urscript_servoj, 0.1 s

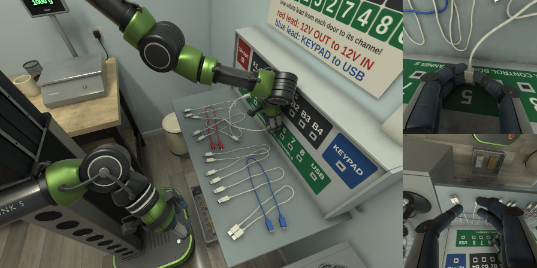R joints -9 -51 140 -42 -71 -77, 247 -262 166, 36 8 -93, -21 98 0, 23, tips 0 -21 146, 12 20 147, -12 20 147. L joints -29 40 39 -36 -87 -54, 650 -22 92, 21 -10 -97, 5 99 -9, 9, tips 0 12 143, 12 -14 146, -12 -14 146. Torso joints 822. Base. Camera 267 -428 657, 16 62 -76, 95 -30 -5
servoj([-0.1642, -0.8888, 2.4402, -0.7287, -1.2408, -1.3433]) # right
rq_move(208) # right
set_thumb([0.000, -0.021, 0.146]) # right
set_index([0.012, 0.020, 0.147]) # right
set_middle([-0.012, 0.020, 0.147]) # right
servoj([-0.5068, 0.6913, 0.6832, -0.6211, -1.5170, -0.9487]) # left
rq_move(237) # left
set_thumb([0.000, 0.012, 0.143]) # left
set_index([0.012, -0.014, 0.146]) # left
set_middle([-0.012, -0.014, 0.146]) # left
set_torso([0.822])
set_base([0.000, 0.000, 0.0000])

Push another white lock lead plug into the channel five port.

servoj([-0.1600, -0.8835, 2.4386, -0.7262, -1.2418, -1.3503]) # right
servoj([-0.5030, 0.7119, 0.6492, -0.6243, -1.4982, -0.9360]) # left
rq_move(255) # left
set_thumb([0.000, -0.014, 0.129]) # left
set_index([0.012, 0.010, 0.135]) # left
set_middle([-0.012, 0.010, 0.134]) # left
